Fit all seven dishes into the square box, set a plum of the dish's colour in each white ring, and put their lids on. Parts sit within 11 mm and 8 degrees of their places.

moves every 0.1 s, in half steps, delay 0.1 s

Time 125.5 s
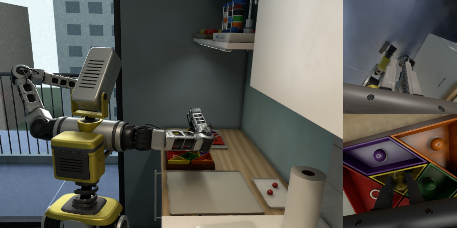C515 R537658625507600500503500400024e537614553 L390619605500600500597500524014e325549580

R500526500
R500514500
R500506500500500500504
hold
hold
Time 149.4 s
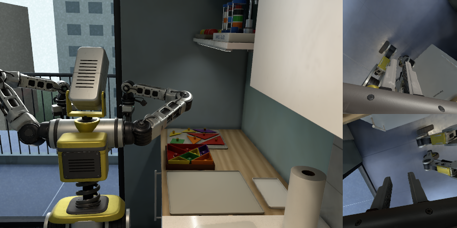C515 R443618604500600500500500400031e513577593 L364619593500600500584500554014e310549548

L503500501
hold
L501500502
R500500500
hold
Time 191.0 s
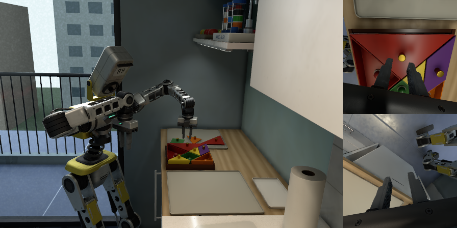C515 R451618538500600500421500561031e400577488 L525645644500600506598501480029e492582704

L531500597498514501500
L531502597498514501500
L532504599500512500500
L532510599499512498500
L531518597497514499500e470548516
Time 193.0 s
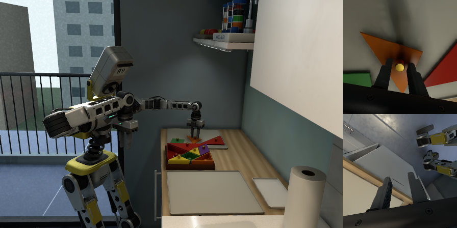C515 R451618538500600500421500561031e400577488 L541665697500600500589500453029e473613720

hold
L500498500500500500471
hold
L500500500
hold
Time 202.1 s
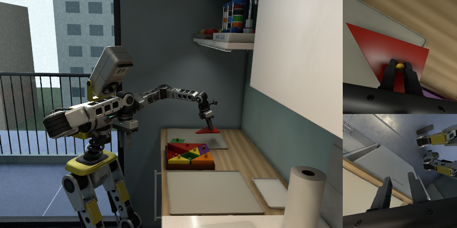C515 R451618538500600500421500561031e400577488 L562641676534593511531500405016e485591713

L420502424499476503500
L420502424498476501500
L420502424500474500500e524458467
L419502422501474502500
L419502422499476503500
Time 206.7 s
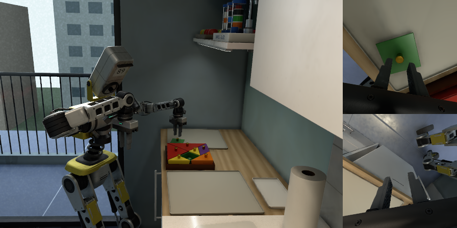C515 R451618538500600500421500561031e400577488 L511658686500600500574500433029e453624723

L501540502
L501536502
L500526500
hold
hold
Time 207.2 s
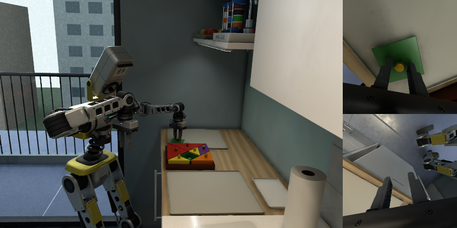C515 R451618538500600500421500561031e400577488 L512666687500600500574500433029e451625723

L500500500500500500471
hold
hold
hold
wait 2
L500484500
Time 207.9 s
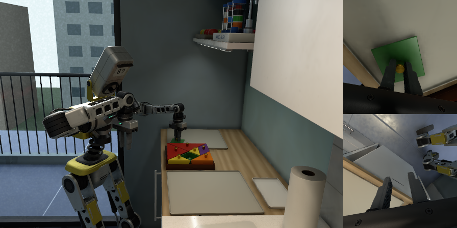C515 R451618538500600500421500561031e400577488 L512666687500600500574500433016e451625723

L500466500
L502446499
L502432496500502500500
L503422483501508502500
L506420465501514502500
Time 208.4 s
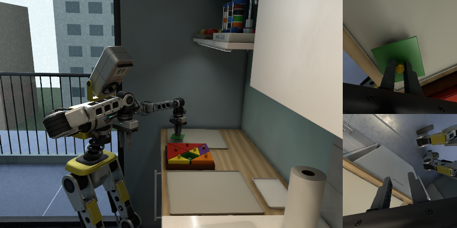C515 R451618538500600500421500561031e400577488 L512655686500600500574500432016e454624723

L513440436500518500500
L518466411500520500500
L519486398500520500500
L519498396500518500500
L520502397497518499500
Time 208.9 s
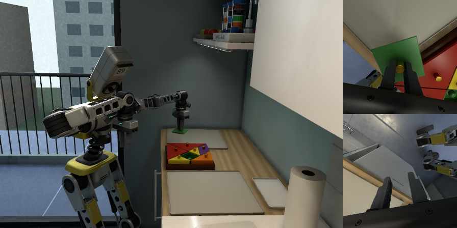C515 R451618538500600500421500561031e400577488 L515642668500600501562501421016e472609720

L520502397497518499500
L519502396498518501500
L521502395498520501500
L521504395497520499500
L519508396497518499500e553434407
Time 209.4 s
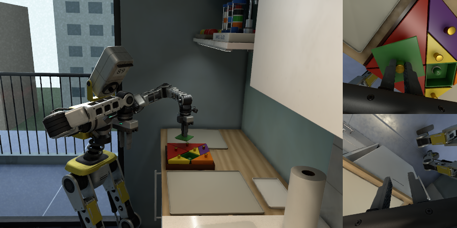C515 R451618538500600500421500561031e400577489 L521642640499600501547501412016e492585705

L519512396497518499500e545436398
L520516400499518498500e537448393
L518518416499516498500
L515518437497512499500
L508512466498508501500
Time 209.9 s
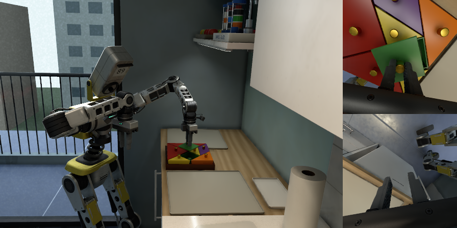C515 R451618537500600500421500561031e400577488 L526645613500600501532501405016e504571678

hold
hold
hold
hold
L501528502499500498500
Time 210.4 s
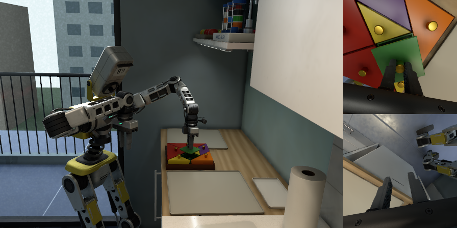C515 R451618538500600500421500561031e400577488 L527647609499600501528501404016e505571674

L501554502498500497500
L501552502
L500532500500500500510
L497514499
L500504500
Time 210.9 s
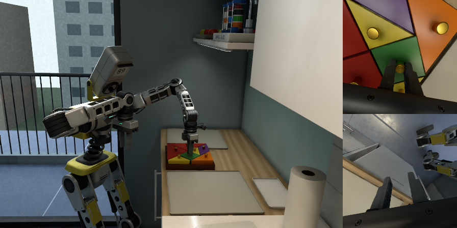C515 R451618538500600500421500561031e400577488 L527656609500600500528500404026e507574673

hold
hold
hold
L500474500
L498444501500498500540
L487418502499498498540e483474521
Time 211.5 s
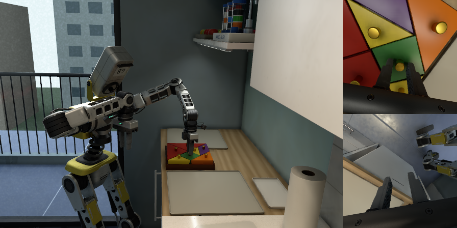C515 R451618538500600500421500561031e400577488 L527653609501600500528500404029e507573673

L471406503500500500526
L448410506
L433420508
L435438510
L448456508
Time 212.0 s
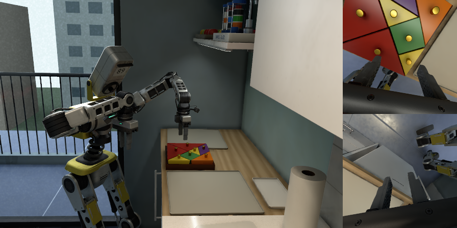C515 R451618538500600500421500561031e400577488 L515630610501600500529499404070e500565680

L471478503
L490494499500500500500
hold
hold
hold
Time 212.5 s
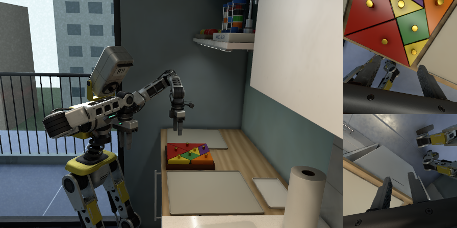C515 R451618538500600500421500561031e400577488 L509626611501600500529499404070e497562682

hold
hold
hold
hold
hold
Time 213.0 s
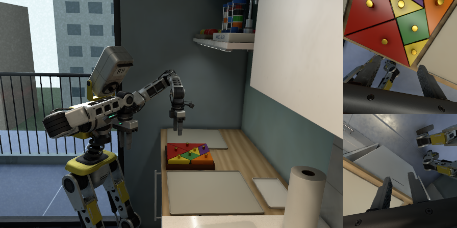C515 R451618538500600500421500561031e400577488 L509626611501600500529500404070e497562682

done
